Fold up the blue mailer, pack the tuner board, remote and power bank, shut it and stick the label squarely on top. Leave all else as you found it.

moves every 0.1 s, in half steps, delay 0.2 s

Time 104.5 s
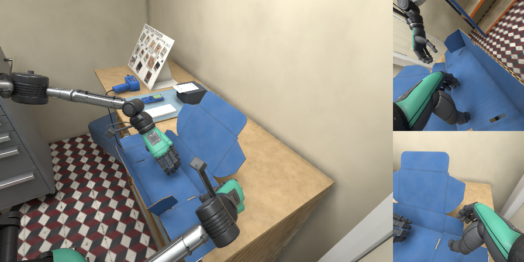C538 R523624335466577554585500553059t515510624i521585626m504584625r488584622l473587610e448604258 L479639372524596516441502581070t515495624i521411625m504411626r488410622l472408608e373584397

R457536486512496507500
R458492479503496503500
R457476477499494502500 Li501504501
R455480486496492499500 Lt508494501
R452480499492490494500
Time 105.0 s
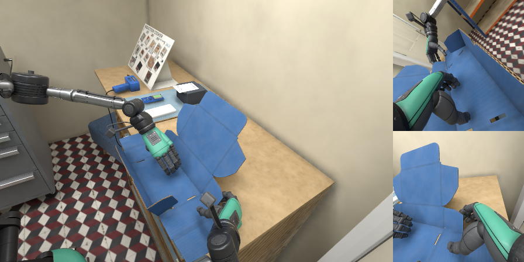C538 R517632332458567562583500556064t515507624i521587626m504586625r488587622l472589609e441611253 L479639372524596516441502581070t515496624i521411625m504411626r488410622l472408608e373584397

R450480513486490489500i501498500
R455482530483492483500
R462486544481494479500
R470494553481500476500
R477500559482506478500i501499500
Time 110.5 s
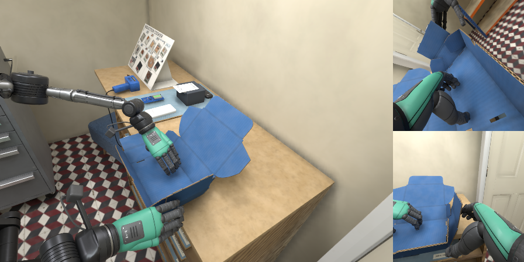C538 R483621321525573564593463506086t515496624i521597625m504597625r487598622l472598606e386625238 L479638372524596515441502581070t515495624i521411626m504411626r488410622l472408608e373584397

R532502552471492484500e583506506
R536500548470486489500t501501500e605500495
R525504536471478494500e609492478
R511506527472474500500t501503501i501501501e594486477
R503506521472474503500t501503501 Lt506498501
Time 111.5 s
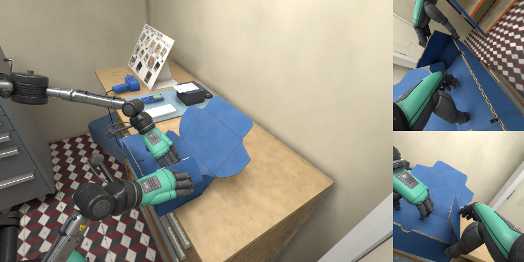C538 R489620334524590535582461543088t516495624i520598626m504597625r487598622l472597606e419622239 L479638372524596516441502580070t515496625i521411625m504411626r488410622l472408608e373584397

Rm500498500 L496528505
Ri501497501 L496516502
L496502505497498503500t503498501r500501500l500501500
Rt500505501i501498501 L497496513489488504500i501502500m500501500
Rt500502501m500501500 L498492522482476503500t501498500i501503500m500503500r500502500l500502501
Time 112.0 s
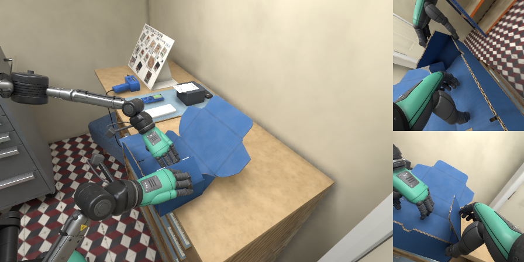C538 R489621334524590535582461543085t515498624i520600625m504595625r487593622l472595607e420622239 L479638373523596516440501580069t515495625i521410625m504411626r488410622l472409609e373584397

L497490526478468505500t499490499i500505500r500502500
Rt500501500i501495501r500498500l500498501 L497488526478466505500t500478498i499511500m500506499r500503500l500502501
Rt500504500i501494501m500499500 L498486527478466505500t501470495i499516499m500509499
Rt500508500i501492501m500497500r500499500 L498486527479466506500t499507500i500498500m500501500r500502500l500501500
L497484529479466506500
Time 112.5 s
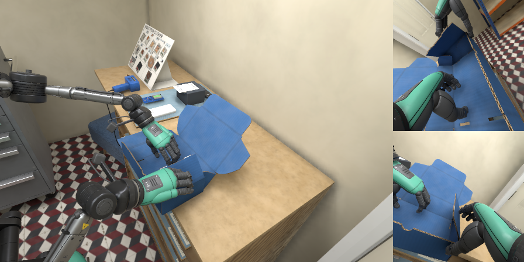C538 R489621335524590535581461543084t515499625i520602625m504595625r487592622l472594607e420622239 L478636378517598505423510563045t516478624i521420625m504416625r488413622l472411609e370584399

Rt500505500r500499500 L497482529479466506500t499513501i500497500m500503500r500507500l500504500
Rt499502500m500499500r500498500l500499501 L498482527478468505500t500506500i500499500m500501500r500502500l500502500
Rt499501500l500498501 L498480527478468505500t500501500i500501500m500501500r500502500l500502500
Rt499500500r500498500 L497480529479468506500
Rt499499500 L496480527481466505500t500499500r500501500l500501500e484488513
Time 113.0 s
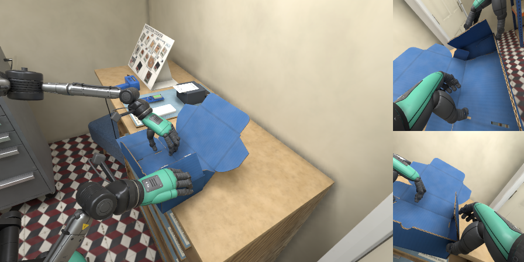C538 R489621335524590535582462543077t516503625i521599625m504592625r488590622l472592608e419622239 L477631385512599488407516533054t515488624i521418625m504419625r488418622l472415610e366583401

L497478529481466505500i500501500m500501500l500502500
Ri500496500 L496480527478466505500t500498500i500502500m500502500r500502500
Rt500496500i500498500m500505500r500509500l500507497 L497480529478468505500t500493500i500504500l500502500
Rt500499499i500497500m501500500r500499500l501500500 L497482529478468505500t500498500i500502500m500502500r500502500
Ri501497501m500499500r500498500 L497480529479468506500t500495500i500503500m500502500r500502500l500502500
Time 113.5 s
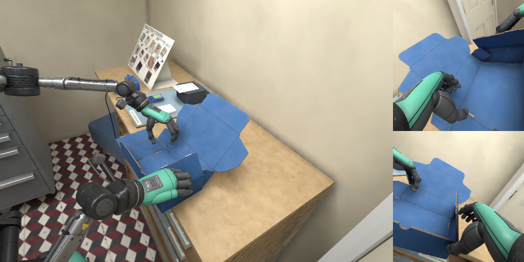C538 R489621335524590535582462543079t515501625i520598625m504592625r488589622l472591609e419622239 L476626391513596475401514504051t515486624i521420625m504420625r488419622l472417610e362581403

Rt500502500l500497501 L496484527479466506500t500488498i500507499m500504499r500503500l500502500
Rr500499500 L496484527481466505500t500499500i500501500m500501500
L496488527479466503500t500495500i500504500m500503500r500502500l500502500
L496490530478468505500t500506501i500499501m500501501
L496494530478468505500t500503500i500501500m500502500r500502500
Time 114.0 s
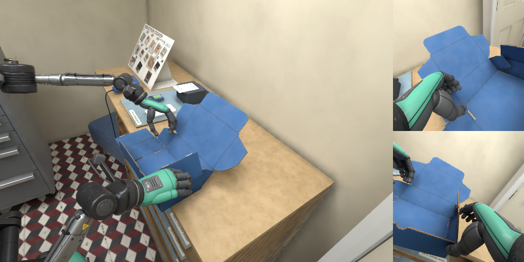C538 R489621335523591535582462543080t515500624i521598625m504593625r488589622l472590609e419622239 L476621398519590461405507470039t515478624i521425625m504423625r488423622l472420610e358580405

L497496532479466506500t500503500l500502500
L496500530479466506500t500499500i500501500m500502500r500503500l500501500
L496502530481466505500t500495500i500503500m500501500l500503500
L496508530481468505500t500499500i500502500m500502500l500501500e495496503
L499510530479468503500t500495500i500503500r500502500l500503500
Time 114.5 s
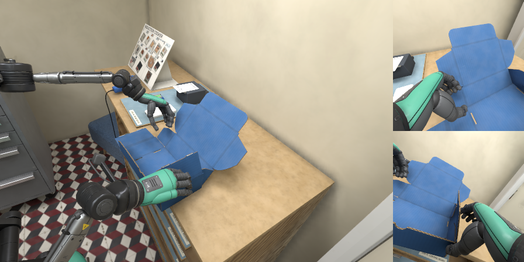C538 R489621335523591535582462543080t515500624i521597625m504593625r488589622l472590609e419622239 L475620406528583452418494443037t515479624i521427625m504426625r488426622l472423610e356580406

L499514530478466505500t501488497i500507498m500504499r500502500l500503500
L497520532479466506500t499500500i500501500m499500500
L497524532479466506500t500495499i500504500m500503500r500502500l500503500
L499528530481466505500t499505502i500498501m500501501l500502500
L497530529481468505500t500498500i500501500m500501500
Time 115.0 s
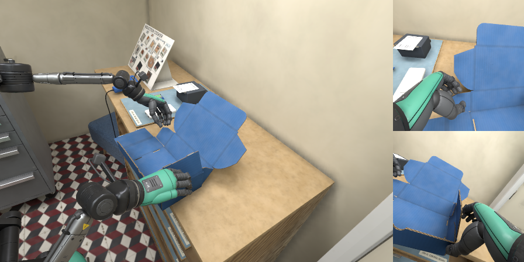C538 R489622335523591535582462543080t515500624i521596625m504593625r488589622l472590609e419622239 L475624414539575447439478424027t515473623i521432625m504429625r488429622l472427610e356581406

L498520519487480503500t500504501i500498500m500501500
hold
hold
hold
hold
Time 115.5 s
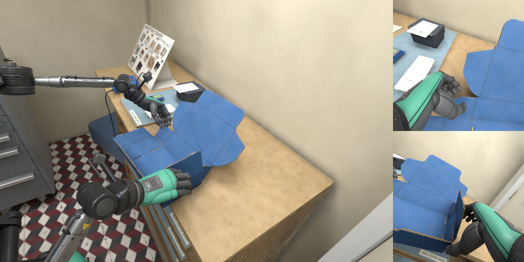C538 R489621335523591535582462543079t515500625i521596625m504593625r488589622l472590609e419622239 L475628418546571446451469418029t515475624i521431625m504431625r488430622l472428610e357582405

L498506496500496500500t500498500i500501500m500501500r500502500l500502500
L495514493499492502500t500495499i500502500r500504500l500504500
L494518492499492502500t501482495i500508498m500504499
L494516492499492502500t500496500i500503500m500504500r500504500l501504500
L494516492499490502500i500502501m500504501
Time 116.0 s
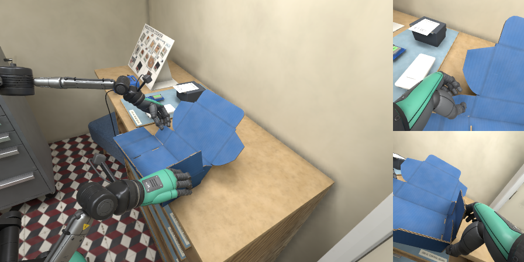C538 R489621335523591535582462543079t515500625i521596626m504593625r488589622l472590609e419622239 L474631417547571448455469416020t515468623i521434625m504432625r488433622l472432610e356583405

L495516493499490502500t500499500i500501500m500501500
L497510495t500502501i500501500m500501500
L500504497t501493498i500504499m500503499
Lt501484494i500509497m500506498
Lt500504501i500499501m500500501
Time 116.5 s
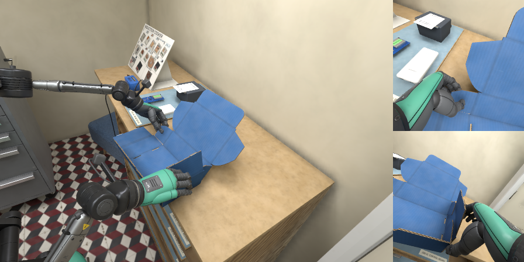C538 R489622335523591535582462543079t515500625i521596626m504593625r488589622l472590609e419622239 L474634415550571450460468414014t515466623i521438625m504437625r488436622l473434610e355584404

Lt499509503i500498502m500500501r499503500l500503500
L497498497i500495501m500503501r499505500l500506500
L495498496m500505500r500505500
Li500498500m500505500r500505500l500506500
Lt500501500m500505500r500505500l500506500
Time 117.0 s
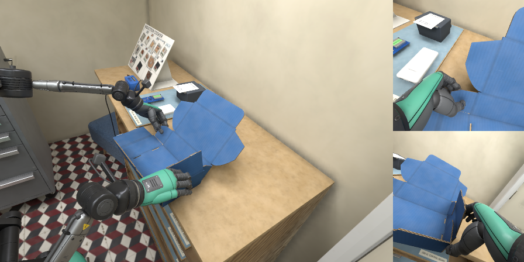C538 R489622335523591535582462543079t515500625i521596626m504593625r488589622l472590609e419622239 L473634415550571450460468414014t515469624i521437625m504442625r487440622l473439610e354584405

Li500499500m500505500r500505500l500506500
Lm500506500r500505500
Lt501485496i500507498m500503498r500501500l500499499
L495496496504500495500t503470488i499516495m500506495
L485490490510500488500t505462480i499520492m501508494l500498500
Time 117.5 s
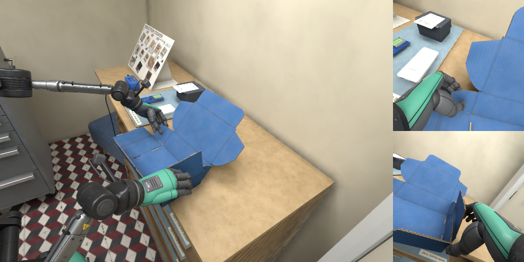C538 R489622335523591535582462543079t515500625i521596626m504593625r488589622l472590609e419622239 L473634415550571450460468414008t515466624i521437625m504448625r487447622l473446609e354584405

L476486485517498480500t504471484m501512493e448498509
L473486483519498477500i500516493m501514492r500501500l500501500
L474490484520500475500i500517493m501515492r500502500l500502500
L480496486522500474500r500503500l500502500
L485500487522500474500t502473485i497517493l500502500
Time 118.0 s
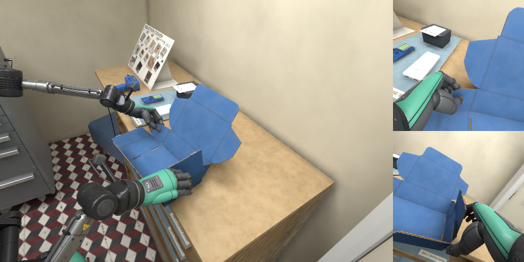C538 R489621335523591535582462543079t514500624i521596626m504593625r488589622l472590609e419622239 L469631411561568460457487411000t517456621i523443623m504447625r487447622l472445609e343585406

L485502487522500474500
L485500487522500474500t502472484i498518492m501515492l500501500
L485502487523500472500
L488502490519500477500
hold
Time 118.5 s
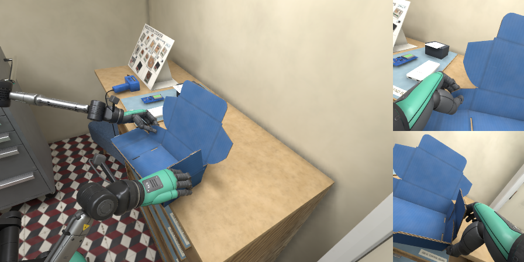C538 R489622335523591535582462544079t514500624i521596626m504593625r488589622l472590609e419622239 L466631409576559472457514411000t517456621i521443624m505448625r487449622l472447609e334595400

L498498499
Lt501472485i498519491r500501500
hold
R497500503500508500500
R492500509500522500500e483508530
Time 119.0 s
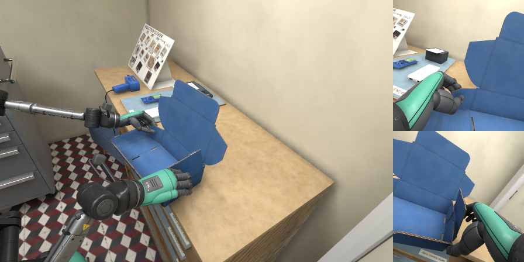C538 R489622335523591535582462544079t514500624i521596626m504593625r488589622l472590609e419622239 L465631408579556475457520412000t518457621i524443624m506448625r487449622l472447609e332598397

R493500512500524500500e487506531 L503500497501502498500
R496498507500512500500e499502514 L508500491501504498500
R502498501500498500500t501501500 L513500487501506498500
R503498497500492500500 L516498484501508498500
R503498497500490500500 L514498486501508498500
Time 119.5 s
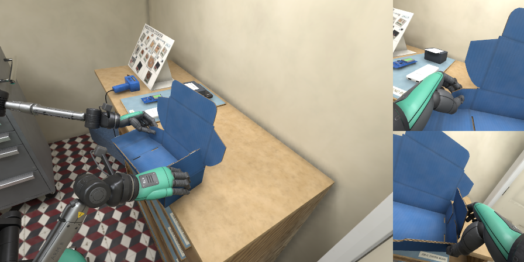C538 R488622336527591532586462534079t514500624i521596626m504593625r488589622l472590609e417623243 L466631407579555473456521413000t518457622i524444624m506448625r487449622l472447609e332599397

R503498500500488500500 L513498485500506500500t499472485
R502498501500488500500 L514498483500506500500
R503500500500488500500 L514500483501508498500
R502500501501490498500 L513498485501508498500
hold
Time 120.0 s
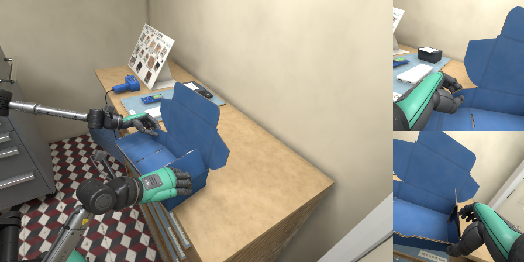C538 R489621335524591534583462542079t514500624i519596625m504593625r488589622l472590609e421622239 L469631404578555469451522416000t518457622i524444624m506449625r487450622l472447609e336599397

Lt499471484i495519491m499512494
hold
hold
Lt496468482m497510494
R499502502499502502500 L501500493503500497500
